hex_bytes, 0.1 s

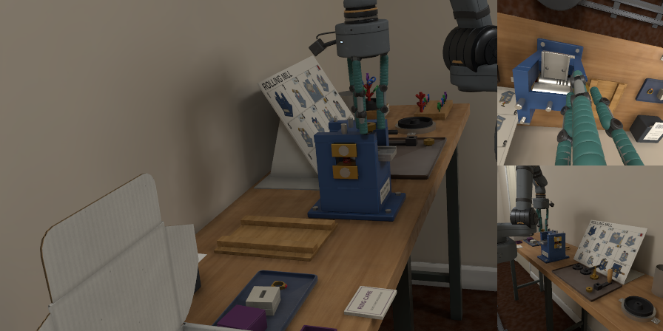R 202 309 1256, 0 100 0, 50 0 -87, 35. Base. Camera 511, -3 28 96, 99 12 0

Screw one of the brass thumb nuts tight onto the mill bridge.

7FA8007FF7FF7FF591B9A800800800
